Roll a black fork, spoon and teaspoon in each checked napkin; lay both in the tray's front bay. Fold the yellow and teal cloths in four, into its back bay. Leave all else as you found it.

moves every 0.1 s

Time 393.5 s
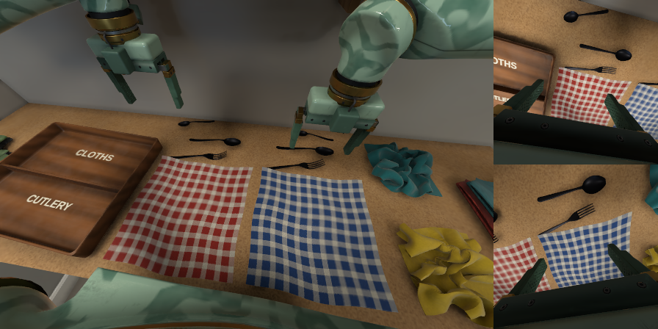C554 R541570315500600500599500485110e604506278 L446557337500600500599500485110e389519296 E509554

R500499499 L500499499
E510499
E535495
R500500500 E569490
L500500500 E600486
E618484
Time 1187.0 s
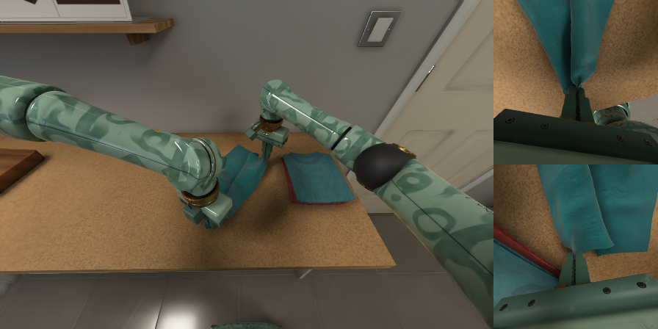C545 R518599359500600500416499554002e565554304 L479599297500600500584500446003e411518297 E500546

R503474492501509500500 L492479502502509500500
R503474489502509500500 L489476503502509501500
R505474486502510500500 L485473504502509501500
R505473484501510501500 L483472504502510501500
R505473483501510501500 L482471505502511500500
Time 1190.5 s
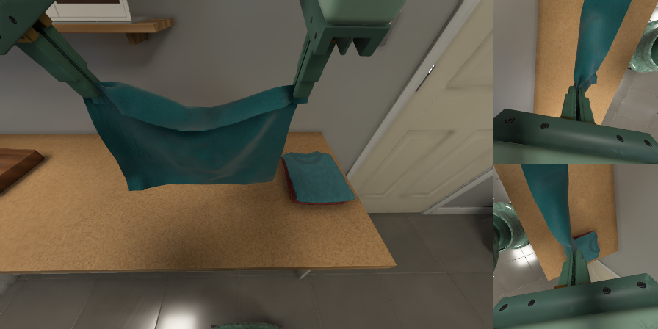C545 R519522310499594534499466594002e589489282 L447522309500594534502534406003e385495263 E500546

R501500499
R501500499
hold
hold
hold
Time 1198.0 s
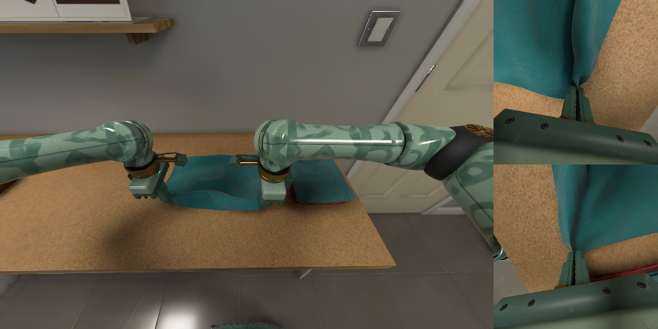C545 R514600313499600503499497600002e587544301 L440605318500600502502502400003e380540277 E500546

R500513479498500500500 L500504490498500500500
R500512480498500500500 L500503491
R500512489e500512498 L500505497
R500512498499500500500 L500507502499500500500
R500509501 L501506503
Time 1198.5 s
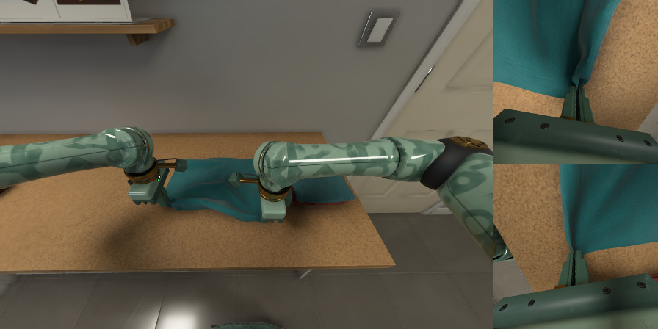C545 R515607305500600501499499600002e587549301 L440607315500600500502500400003e380541276 E500546

hold
R500500500
hold
L500499499
hold
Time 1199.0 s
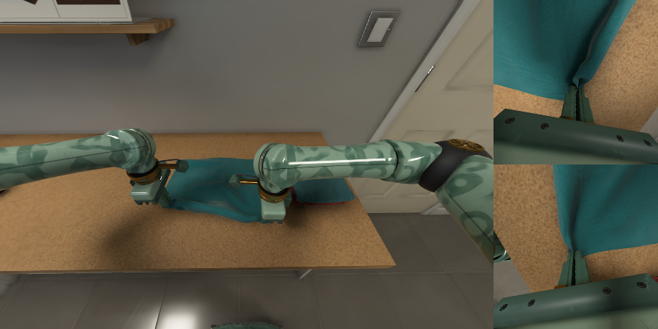C545 R515609305499600500499500600002e587550300 L440608316500600499502499400003e380542276 E500546

R500499501
R499499501
hold
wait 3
R500500499 L500500499
R500501499 L500501499
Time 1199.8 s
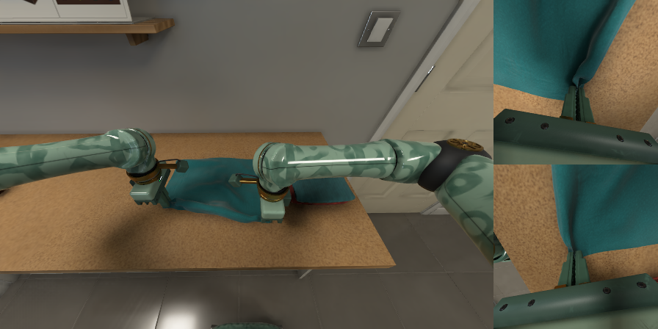C545 R514609306500600500499500600002e587550300 L440608316500600499502499400003e380542276 E500546

hold
R500501499500500500510 L500501499500500500510
R500501498500500500505 L500500497500500500506
R500501497500500500504 L500500495500500500506
L500499494
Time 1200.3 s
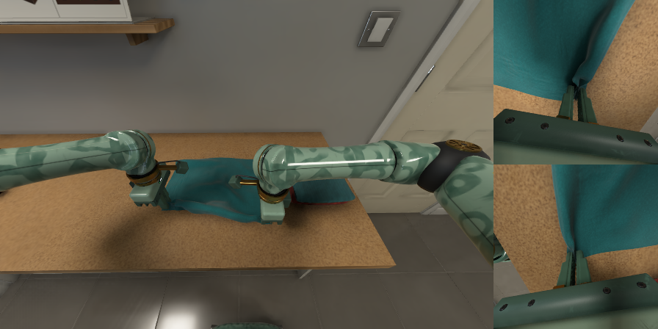C545 R514609305500600500498500600008e587550300 L440609315500600499502499400016e380542276 E500546

R501500497500500500505 L500500494500500500510
R501501497 L500500494
R500501497500500500505 L500500494500500500508
R500501497 L500499494
R500501496500500500504 L500499495500500500509
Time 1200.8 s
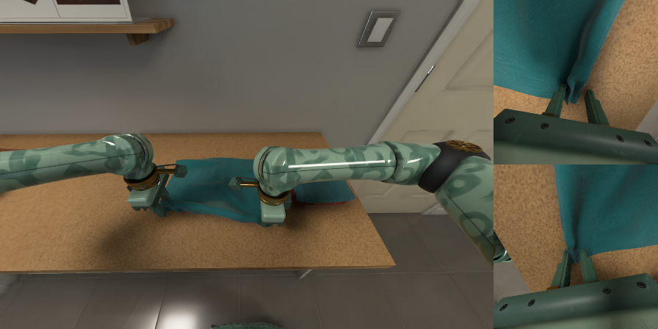C545 R514610304500600500499500600018e587550300 L440609312500600500502500400034e379542275 E500546

R500501496 L500500495
R500501496500500500505 L500500494500500500509
R500501496 L500500494
R500500496499500500504 L500499494500500500509
R500500496 L501499494
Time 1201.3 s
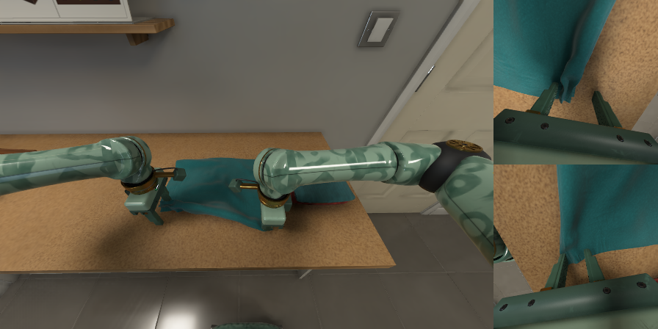C545 R514609303500600500499500600030e587550300 L440609309500600500502500400061e378542273 E500546

R500501496500500500505 L500499494500500500509
R500501496 L500500495
R500500496500500500504 L500500495500500500508
R500500496 L500500494
R500500496500500500505 L500499494500500500509
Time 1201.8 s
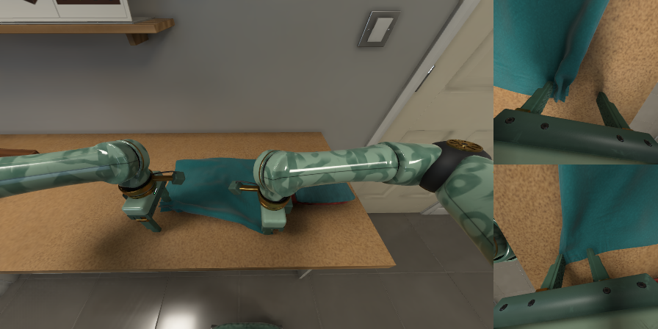C545 R514609301500600500499500600039e587550300 L440609307500600500502500400078e377542272 E500546

R500501496 L500499494
L500499496
R500500498 L500499498
hold
hold
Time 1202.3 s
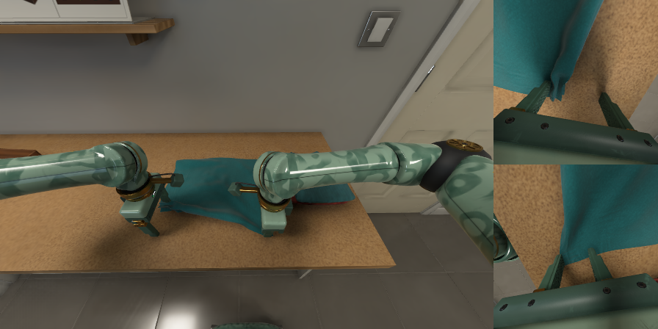C545 R514609300500600501499499600044e587550300 L440609305500600500502500400087e377542272 E500546

hold
R500488499499498500500 L501488499500499500497
R500477499499497500500 L501477499500498500495
R501474500500495500500 L501476500500497500500
R501479501501494499500 L501481500500495500496
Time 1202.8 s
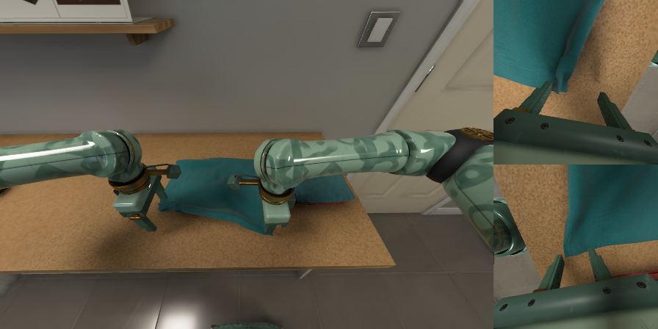C545 R515601300500600500493500600044e587544301 L440601305500600500505500400078e376539272 E500546

R500485505501491499500 L503486500500492500500
R499487510501488500500 L505489499500490500496
R499489516502487500500 L509491498500489500500
R499490522502487500500 L513491498500488501495
R499491527502486499500 L516492498500488501500
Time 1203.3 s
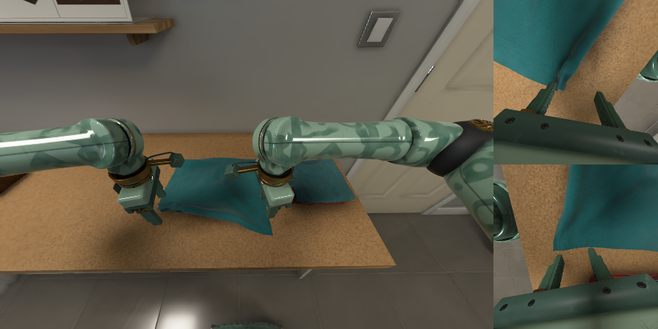C545 R514596307500600502474498597044e587541302 L444596305500600500522500403070e378535274 E500546

R499491532502485499500 L518493497500488500496
R498493534503484499500e494507502 L520493497500487500500
R498494535503484500500e492510502 L522494497500487500495
R498496534503485500500 L524496497500486500500
R498497533503485500500 L524498497500486499497
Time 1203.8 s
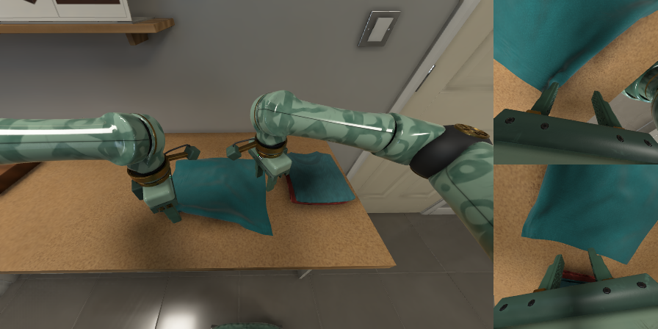C545 R513592326500600505446496584044e583544302 L456593303499600500547500412057e386530282 E500546

R498499529503484499500 L523499497500486499500
R498499528503483499500 L524499497500485500497
R498500527503483498500 L526500496500484500500
R499501528503484498500 L528500496500484500500
R498501527503484498500 L528500496501484500500
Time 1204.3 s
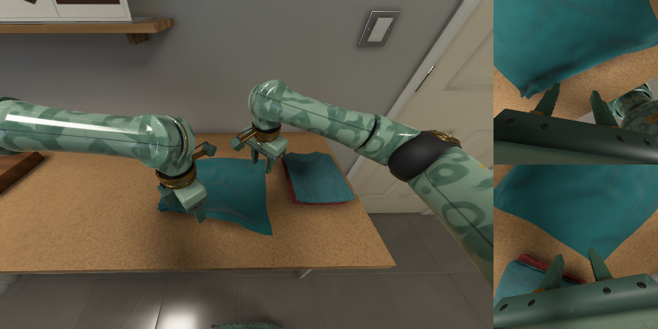C545 R512592341501600509424495564044e577547304 L469593302499600500570500428055e397526291 E500546

R498501527503484498500 L530500496501484500495
R498502525503484499500 L530500495500484499500
R498502524503484499500 L530500495500484499500
R498502522503484498500 L530501495500484500500
R498502520503484498500 L530501496500484500495
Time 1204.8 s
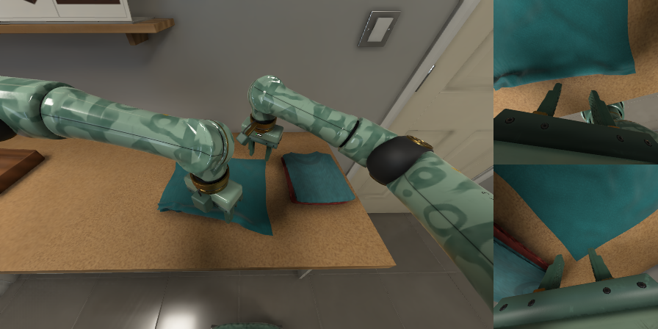C545 R511593352501599512409496542044e569550304 L484593300499600500586500449050e413522298 E500546

R498502518503485499500 L528501496500485499500
R498502515503485499500 L526501497501486499500
R498503512503486498500 L524501497501486499500
R498503509502488498500 L523502497500486500500
R498504507502490499500 L522504497500487500500
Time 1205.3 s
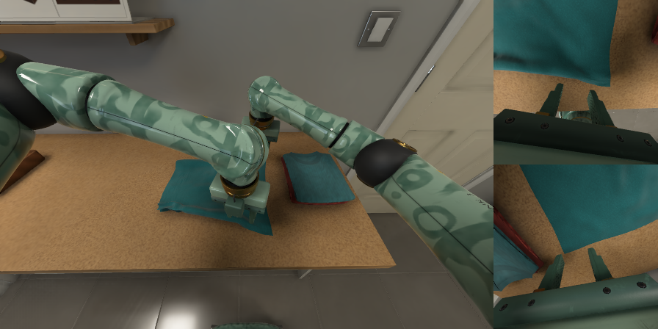C545 R510595360500599515401498517044e564552304 L497594298500600500597500474045e428519302 E500546

R498506506502491499500 L520505498500487500500
R499507506502492499500 L519507498500487499500
R499507505501492499500 L518508497501488499500e519504502
R498508503501493499500 L517508497501489499500e517506502
R498507502501494499500 L514507498500490500500
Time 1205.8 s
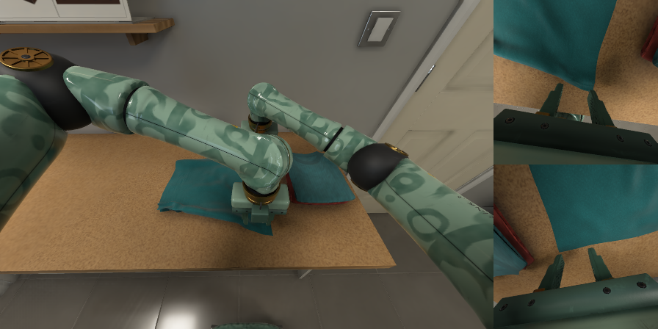C545 R509599363500599517400499500044e561554304 L508599297500600500600500498045e439519303 E500546

R499504501501496499500 L509504499500494500500
hold
L500500499
hold
hold
hold
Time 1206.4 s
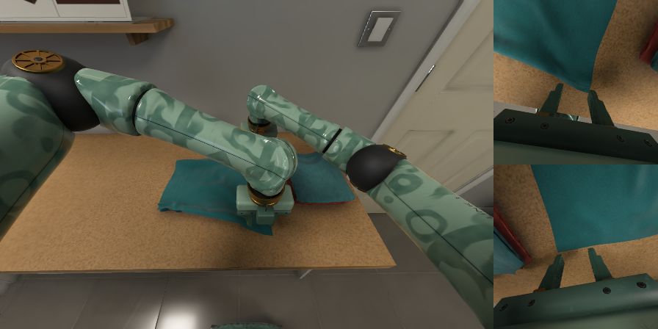C545 R509600363500599517400500498044e561555304 L509600297500600500600500501045e441520303 E500546

R502504499497500500500 L501505499500502500500
R503510499494500500500 L502511499500504500500
R504513499492500500500 L502514499500506500500
R504513499492500500500 L502513499500506500500
R504512498492500500500 L502513499500505500500
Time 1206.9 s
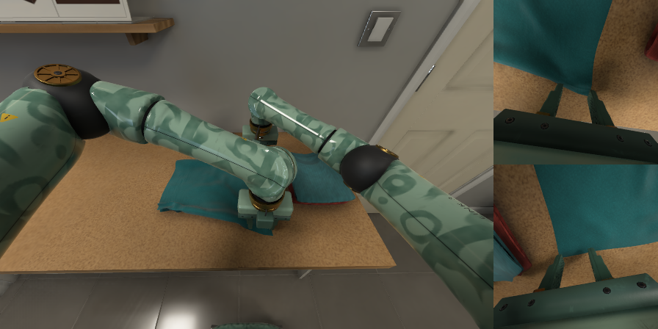C545 R510605363500600507400500498044e557555303 L510605297500600500600500494045e443524304 E500546

R504512498493500500500 L501512499500505500500
R502507499496500500500 L501508500
hold
L500500499
hold
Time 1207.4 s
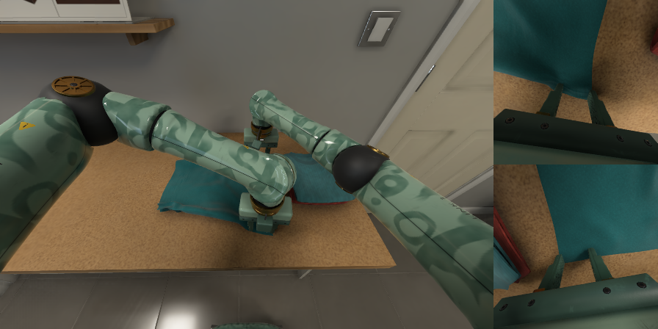C545 R511608363500600500400500498044e554555303 L511608297500600500599500490045e443527304 E500546

hold
R500501500 L500500500
R500502499 L500501499
R500503499 L500503499
R500503500 L500503499500500500497
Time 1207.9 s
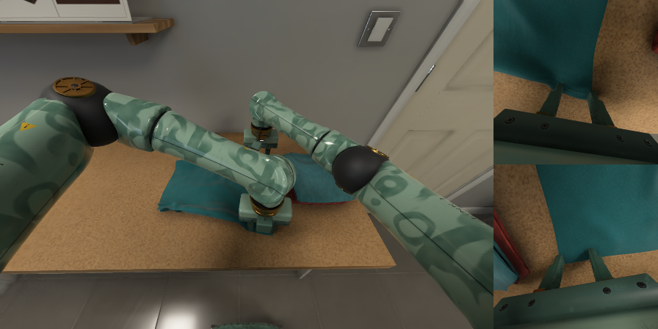C545 R511609363500600500400500498044e554556303 L511609297500600500599500490045e444528304 E500546

R500504500 L500503500500500500509
R500504500
hold
R500504500499500500494 L500503500500500500504
L499502500
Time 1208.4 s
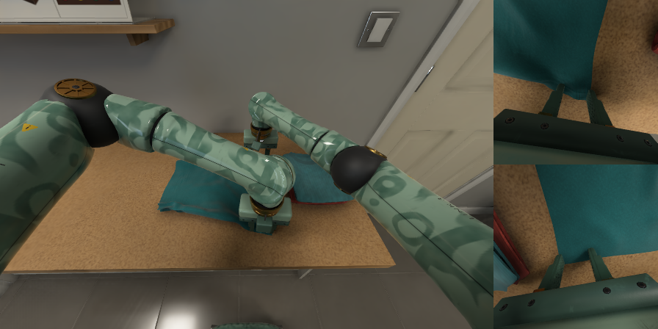C545 R511609363501600500400501498040e553555304 L511609297500600500599500490039e443528305 E500546

R499503500 L499502500500500500490
L499503500
L499503500499500500509
L499502500
hold
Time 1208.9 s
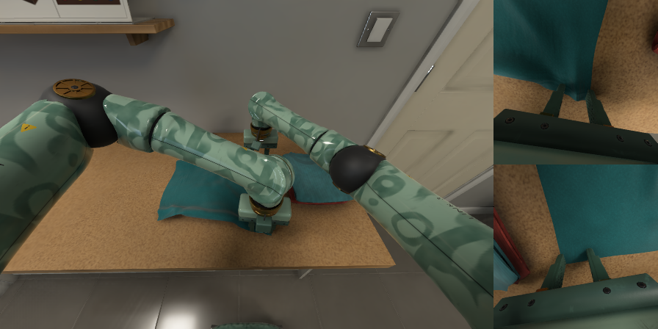C545 R512609363501600500400501498039e552555304 L511609297501600500599499490038e443528305 E500546

hold
R499502500500500501494 L499502500500500500494
L499503500
R499503500
L499502500
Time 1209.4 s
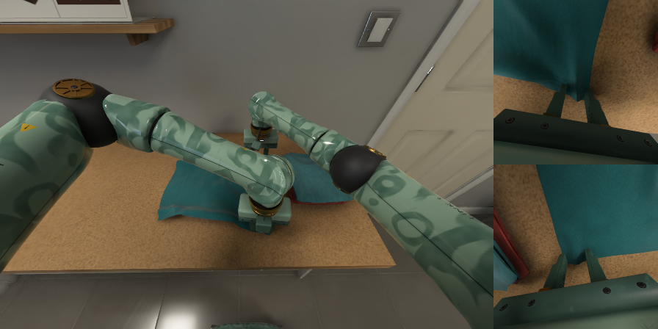C545 R512609363500600500400500498033e552555303 L511609297501600500599499490033e443528305 E500546

R498503499500500501495 L499502500500500501495
L499503500
R498503499500501500494 L499503500500500500495
hold
R498503500500500501495 L498502500500500500494
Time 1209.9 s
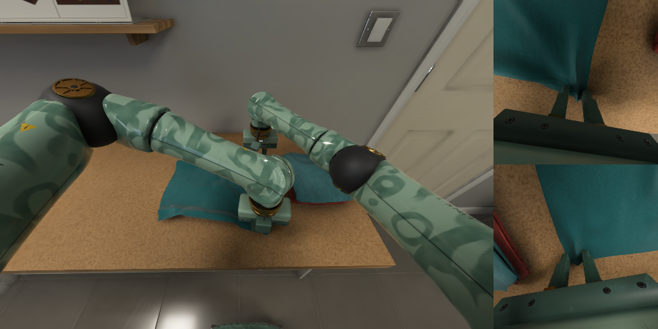C545 R511609363501600500400501499023e552555303 L510609297501600500599499490023e443528305 E500546

hold
R498503500500500501495 L498503500500500500495
hold
R498503500500500500495 L498503500499500500496
hold
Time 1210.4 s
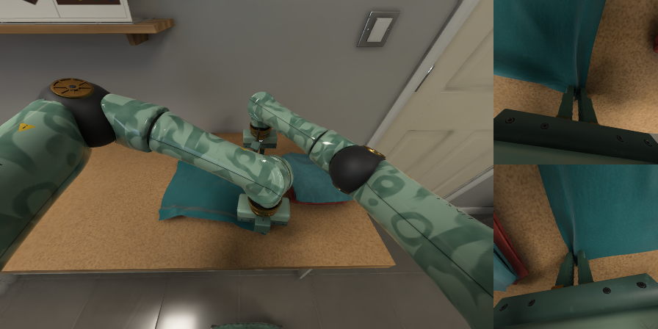C545 R511609363500600500400500498008e552555303 L510609297501600500599499489010e442528305 E500546

R498503499500500501497 L498502500500500501497
hold
R498503500500500500497 L498503500500500500497
hold
hold
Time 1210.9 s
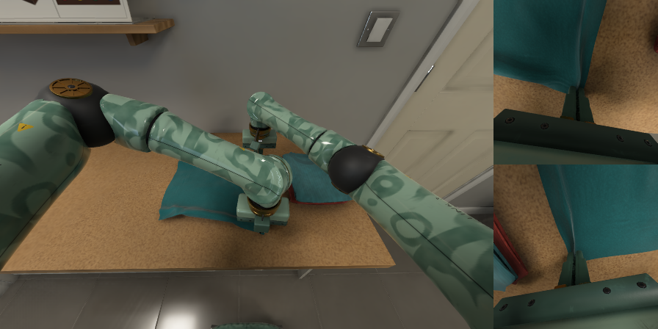C545 R511609363501600500400501498002e551555303 L510609297501600500599499490002e442528305 E500546

R498504500500500501504
hold
R498503499 L498503500500500501504
hold
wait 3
R498494499499502501500 L497494501500499500500
